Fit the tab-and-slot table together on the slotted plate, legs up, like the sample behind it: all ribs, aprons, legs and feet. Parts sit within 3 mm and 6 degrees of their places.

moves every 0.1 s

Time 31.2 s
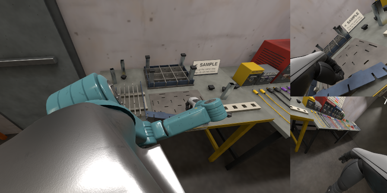C544 R631595203500600500591500542096t515488623i521606624m504606625e583542124 L561631355497599514514514402000t514454623i520447625m504450623e498609309 E566544

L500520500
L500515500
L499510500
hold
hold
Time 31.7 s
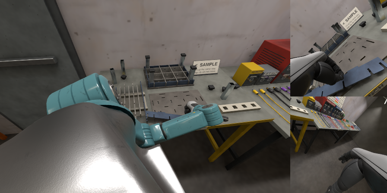C544 R631595203500600500591500542096t515488623i521606624m504606625e583542124 L561636355497599514514514402000t514455623i519447625m504450623e496610307 E566544

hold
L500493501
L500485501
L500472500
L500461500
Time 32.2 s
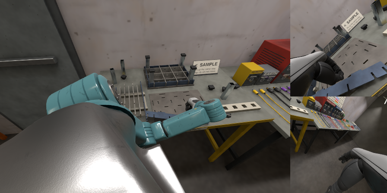C544 R631595203500600500591500542096t515488623i521606624m504606625e583542124 L561628355498599514514514402000t514455623i519447625m504450623e498610308 E566544

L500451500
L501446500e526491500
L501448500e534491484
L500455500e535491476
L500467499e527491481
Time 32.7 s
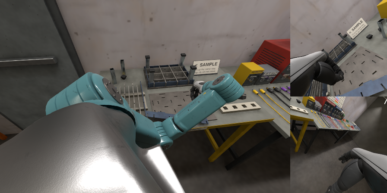C544 R631595203500600500591500542096t515488623i521606624m504606625e583542124 L561603355498599513514513402000t514455623i519447625m504450623e511605305 E566544

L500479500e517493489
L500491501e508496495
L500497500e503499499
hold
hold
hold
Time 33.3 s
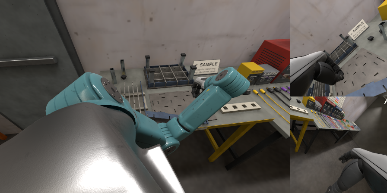C544 R631595203500600500591500542096t515488623i521606624m504606625e583542124 L561599355497599514514514402000t514455623i519447625m504450623e516603302 E566544

B500500504
B501502515
B502504530
B503506545
B504507557
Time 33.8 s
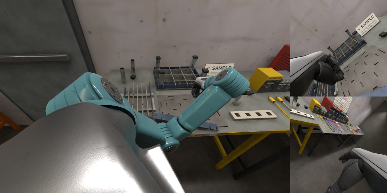C544 R631595203500600500591500542096t515488623i521606624m504606625e580542122 L561599355497599514514514402000t514455623i519447625m504450623e518603301 E566544

B505508565
B505508568
B504508568
B504508564
B504508556
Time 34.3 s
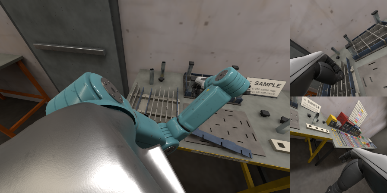C544 R631595203500600500591500542096t515488623i521606624m504606625e581542122 L561599355497599513514514402000t514455623i519447625m504450623e518603301 E566544

L500500500 B503506545
B502504531
B501501515
hold
hold
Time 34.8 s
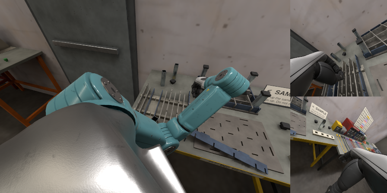C544 R631595203500600500591500542096t515488623i521606624m504606625e583542124 L561599355497599514514514402000t514455623i519447625m504450623e516603303 E566544

hold
hold
hold
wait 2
E489500
E463500
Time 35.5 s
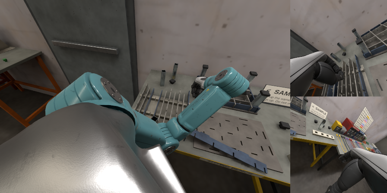C544 R631595204500600500590500543096t515488623i521606624m504606625e584542125 L560599356497599514515514402000t514455623i519447625m504450623e516603302 E565544

E429500
E398500
E378500
E375500
E389500
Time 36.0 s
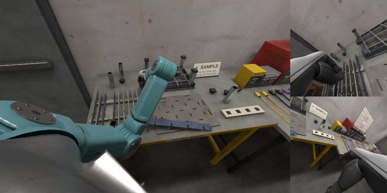C544 R627595272500600500557500582096t515488623i521606624m504606625e625542179 L490599368491599510561514422000t514455623i519447625m504450623e478603300 E536544

E419500
hold
hold
hold
hold
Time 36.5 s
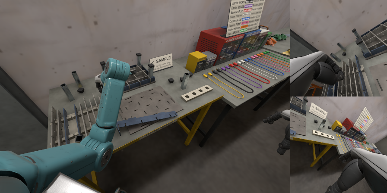C544 R611595305500600500532500595096t515488623i521606624m504606625e635542215 L453599359488599507581514442000t514455623i519447625m504450623e460603290 E520544

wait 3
Lt503483493i501512495
Lt502494498i501500500m500505496
Lt501520504i500478504m501512479
Lt499537504i498463503m502510462
Lt497548501i495458499m502502459
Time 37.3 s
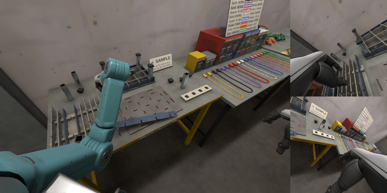C544 R610595305500600500532500595096t515488623i521606624m504606625e635542216 L452599359488599507581514443024t514479628i519418629m506462592e460603290 E520544

Lt501535498i496472496m501497476
Lt501525495i497483495
Lt501513497m500499496
Li500495498
hold
hold
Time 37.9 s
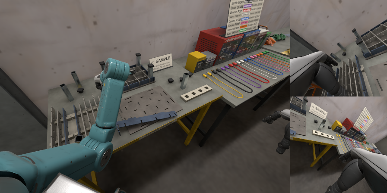C544 R610595305500600500532500595096t515488623i521606624m504606625e635542216 L452599359488599507581514443069t515512623i515399625m506457574e460603290 E520544

R495501502501499500500t500504501i500496501m500496500 L502504498499502500500t500496501i500504500
R489502505502498501500t500510501i500490501m500490500 L505509495498505500500t500491501i500509500
R478506510504496502500t500511501i500488501m500488500 L510519490497511500500t500486501i500509500
R468509515506495502500t500513500i500488500m500488500 L515529485495516500500t500488498i500506498
R459512519507494502500t500512500i500489500m500488500 L519537481493520500500t500489493i500508490
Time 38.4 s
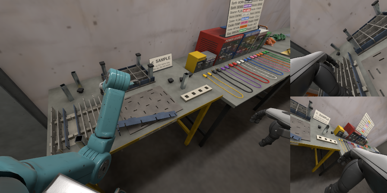C544 R600598310497600506527495596073t515503624i521590626m504592625e634544220 L457608354489599504569510428047t515497623i515411625m506457574e459607284 E520544

R455513521508493503500t500512500i500489500m500488500 L522541479492523500500t500488485i500511483
R453513522509492504500t500513500i500489500m500488500 L523542478492524500500t501489485i501509484
R453513521509492503500t500512500i500489500m500488500e491514531 L522542478492523499500t501495497i500501499
R453513522509492503500t500510500i500488500m500488500 L518538482494519499500t500494498i501506497m500500497
R453514522509492503500t500509500i500487500m500488500 L512533487496514500500t499500499i500501499m500499500e481506483
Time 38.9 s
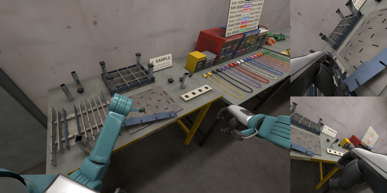C544 R577604320491598519515483597040t515519625i521574626m504574625e630552236 L467627344489599496539500408030t516484612i516422612m506457574e454614266 E520544

R454514522509492504500t500509500i500494500m500495500 L507525493497508500500t500495497i501505496m500500499e480503493
R454514522509492503500t500503500i500495500m500495500 L502518497t501489494i501508495m500500497e485501498
R454514522509492503500t500504500 L501509499t501501498i500498499m500500501e493500499
R453514522509493503500t500503499i500496499 L500503500t500505499
R453513522509493504500t501510498i500493498m500496499
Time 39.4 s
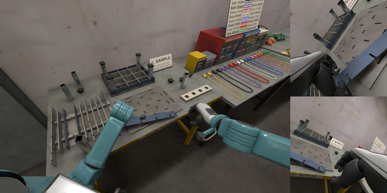C544 R550612333481592533502467594022t515528624i521564625m504566625e620564251 L469635342489599494533498405027t516482607i516424608m506456574e448615264 E520544

R454514522509492504500t500501500i500501500m500499500e473525522
R454514522509492503500e471523521
R454514522509492503500i500504501e468524519
R454514522509492503500m500501500e466525516
R455514522509493503500e464524514
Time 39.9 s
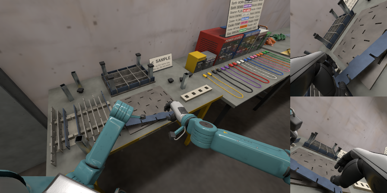C544 R528618344471586542492454588022t515528624i521565625m504565625e604577261 L469635342489599494533498405029t516484607i516422608m506456574e448615264 E520544

R458513520508493503500
R464511517507494503500
R476509513505496502500
R486507508503498501500
R494504504
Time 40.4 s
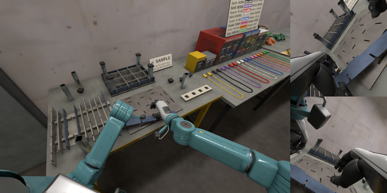C544 R511624352463580548486445582022t515528624i521565625m504565625e589586265 L469635342489599494533498406029t516484607i516422608m506456574e448615264 E520544

hold
hold
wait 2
L499505498500500499500e495501498
L498510497e490501497
L498512497e488501497
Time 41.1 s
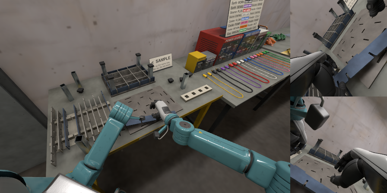C544 R510624352463580548486445582022t515528624i521565625m504565625e588586265 L469637342490599494533497406029t516484607i516422608m506456574e446615264 E520544

L499511498e489500499
L499511499e489500500
L499510500e490499501
L499506500e494500500
Le498500500
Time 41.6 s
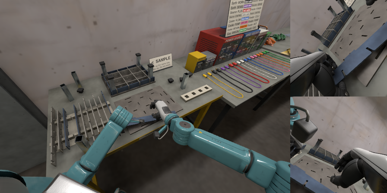C544 R511624352463580548486445582022t515528624i521565625m504565625e588586265 L468642341489599494533498406029t516484607i516422608m506456574e441615264 E520544

hold
Lt500496499i500503500
Lt500494499i500505500
Li501505500
Lt500499500i500505500
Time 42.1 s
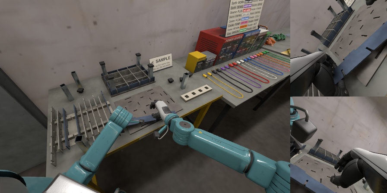C544 R511624352463580548486445582022t515528624i521565625m504565625e588586265 L468642341490599494533497406023t516480607i517427608m506456574e441615264 E520544

Lt500502500i500501500
Lt501493498i501508497m500500498
Lt502484495i503516493m500500497
Lt502478493i504520490m500500497
Lm500500497
Lt502477492i504521490m500500497
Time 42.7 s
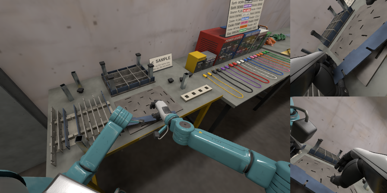C544 R511624352463580548486445582022t515528624i521565625m504565625e588586265 L468642341490599494533497406020t516478606i518430607m506456570e441615263 E520544

Lm500500497
Lm500500497
Lm500500497
hold
Lm500500497
hold
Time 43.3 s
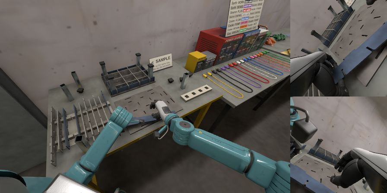C544 R511624352463580548486445582022t515528624i521565625m504565625e588586265 L468642341490599494533498406019t517477606i519429607m506456565e441615263 E520544

hold
L501499500t502478491m500499498e497499503
L501497500e494498506
L500496500500500501500e493498508
L500495500e494498509
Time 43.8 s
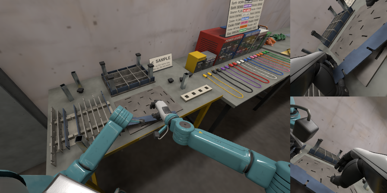C544 R511624352463580548486445582022t515528624i521565625m504565625e588586265 L468642341489599494533498406020t517477606i519429607m506455563e439614265 E520544

L501495500499501502500e495498509
L501493501499501502500e495497510
L501493500499500502500e496497511
L501493500e496497510
L501495500499500501500
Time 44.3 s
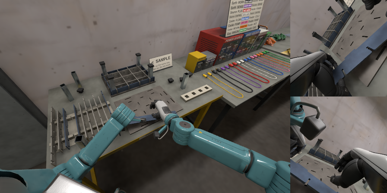C544 R510624352463580548486445582022t515528624i521565625m504565625e588586265 L469639341486599493533498406020t517477606i519429607m506455563e437613270 E520544

hold
L500499500
hold
hold
Le492497506
Le479491517
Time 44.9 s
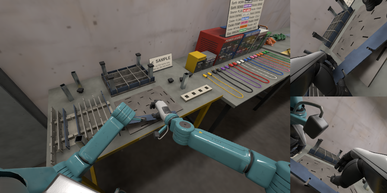C544 R510624352463580548486445582022t515528624i521565625m504565625e588586265 L469638341485599492533497406020t517477606i519429607m506455562e436612271 E520544

L500499500500501500500e471486525
Le471483528
Le474480528
Lt503478491e477478528
Le479476528
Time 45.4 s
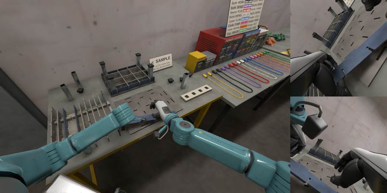C544 R511624352463580548486445582022t515528624i521565625m504565625e588586265 L469639341485599493533498406020t518477606i519429607m506455562e422603285 E520544

Le482475528
Le485474527
L501499500e488474525
Le491473524
Le493473523
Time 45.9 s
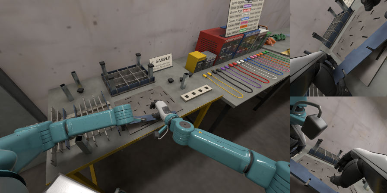C544 R511624352463580548486445582022t515528624i521565625m504565625e588586265 L469639341485599493533498405020t518477606i519429607m506455562e414590298 E520544

Le495473522
L500499500e497472521
Le499472520
Le501472519
Le503473518
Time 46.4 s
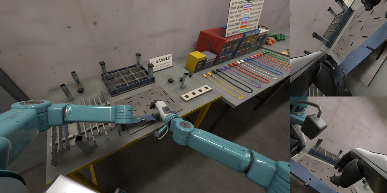C544 R511624352463580548486445582022t515528624i521565625m504565625e588586265 L469639341485599493533498405020t518477606i519429607m506455562e413576309 E520544

Le504472517
Le506471517
L500498500499500500500e507472515
L500496500495499499500e504479510
L500494501491498498500e500486505
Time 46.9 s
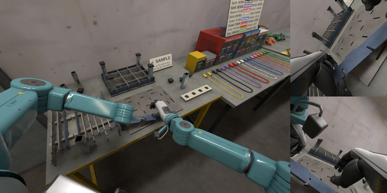C544 R510624352463580548486445582022t515528624i521565625m504565625e588586265 L469638341486599490533495406020t518477606i519429607m506455562e416563316 E520544

L501492502487498498500
L501490502485497498500
L502489502483497497500
L502490502482497496500
L502490503481496496500
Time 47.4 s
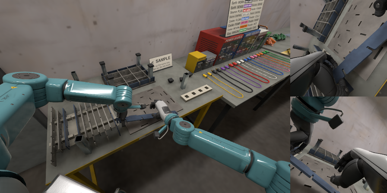C544 R510624352463580548486445582022t515528624i521565625m504565625e588586265 L470634341492593463537469412020t518477606i519429607m506455562e415559317 E520544

L502490503480495495500
L501491503480495495500
L501493504481496495500
L500495504481496495500
L500497503482495494500
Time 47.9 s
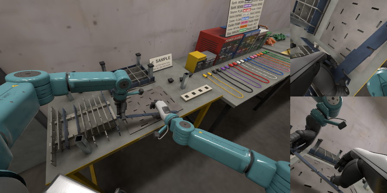C544 R511624352463580548486445582022t515528624i521565625m504565625e588586265 L471629341504574433539437432020t518477606i519429607m506455562e418558319 E520544

L500498503483495494500
L499498503485496495500
L499498502487497496500
L499499502489498496500
L500499501493498498500
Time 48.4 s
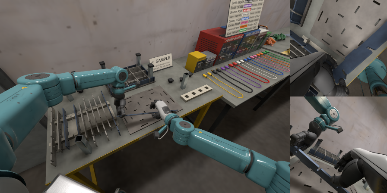C544 R510624352463580548486445582022t515528624i521565625m504565625e588586265 L471628342515553417536419454019t518477606i519429607m506455562e423561320 E520544

hold
L500499500500500500500
hold
hold
R499504501
R498508502501500500500
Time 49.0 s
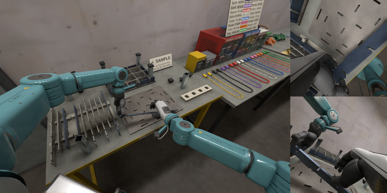C544 R510624352463580548486445582022t515528624i521565625m504565625e588586265 L471628342516551416536417456019t518477606i519429607m506455562e424561320 E520544

R496512505501500499500
R495515507
R494515507
R495512506e487504502
R497507504e492501502
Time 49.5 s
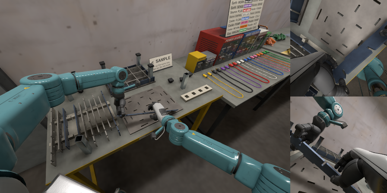C544 R508631355464580548486444582022t515528624i521565625m504565625e582590264 L471628342516551416536417456019t518477606i519429607m506455562e424561320 E520544

R499503502e496500501
hold
R500500500
hold
Rt500505500i500495500m500495500
hold
